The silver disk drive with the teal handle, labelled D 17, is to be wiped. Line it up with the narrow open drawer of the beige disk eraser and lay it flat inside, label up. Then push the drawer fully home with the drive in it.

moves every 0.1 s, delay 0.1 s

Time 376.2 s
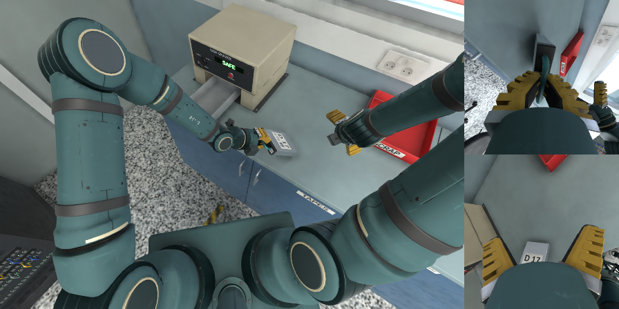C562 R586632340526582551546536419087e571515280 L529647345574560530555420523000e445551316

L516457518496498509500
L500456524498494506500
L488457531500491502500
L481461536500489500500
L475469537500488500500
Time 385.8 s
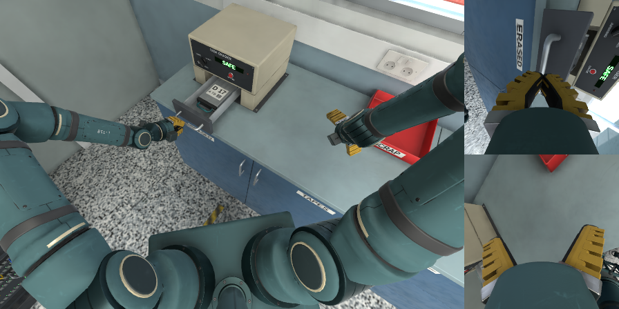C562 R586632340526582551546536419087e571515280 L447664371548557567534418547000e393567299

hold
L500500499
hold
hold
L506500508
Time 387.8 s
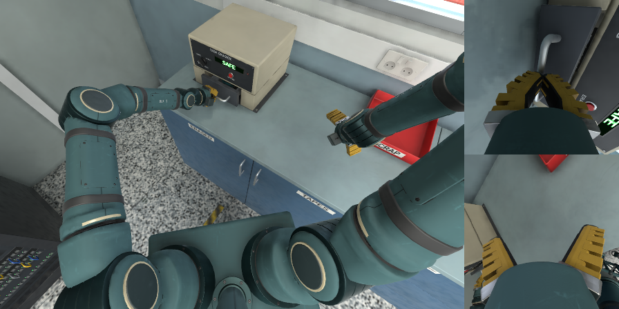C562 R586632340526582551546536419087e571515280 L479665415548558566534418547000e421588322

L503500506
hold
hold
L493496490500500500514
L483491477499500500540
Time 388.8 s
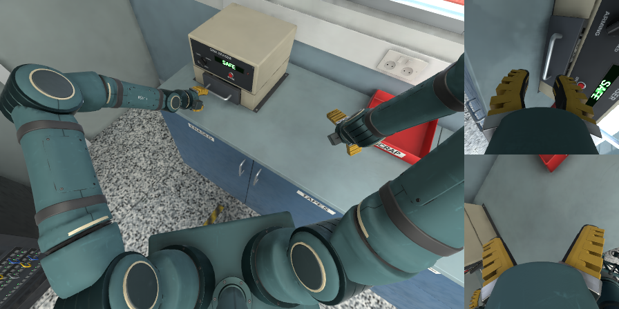C562 R586632340526582551546536419087e571515279 L467654398545562564536422551048e414569315

L495496494498501501529
hold
hold
L500500499
hold
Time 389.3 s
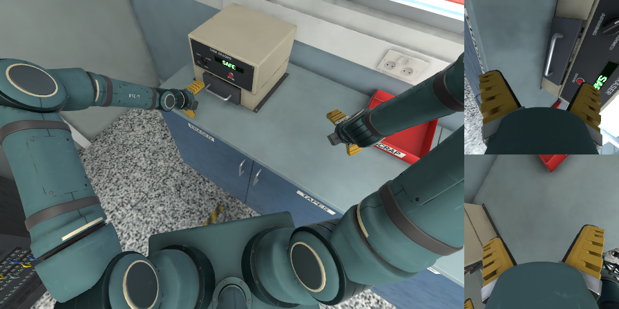C562 R586632340526582551546536419087e571515280 L465653395545564562538423552087e411564311

hold
hold
hold
hold
hold
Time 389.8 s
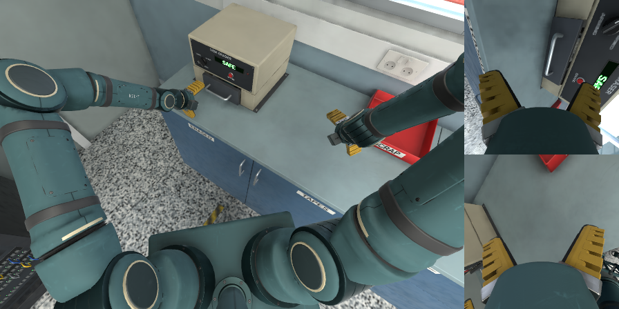C562 R586632340526582551546536419087e571515280 L465652395545564562538423552087e411564311

hold
hold
hold
hold
hold
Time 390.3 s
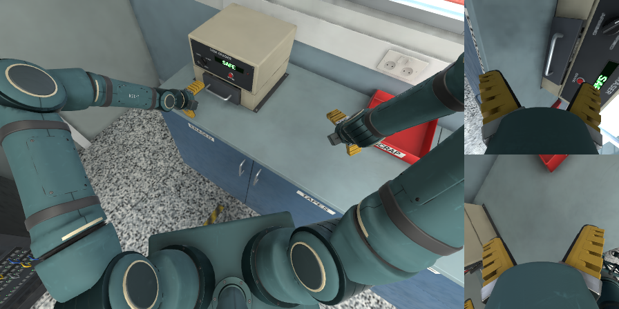C562 R586632340526582551546536419087e571515280 L465652395545564562538423552087e411564311

done
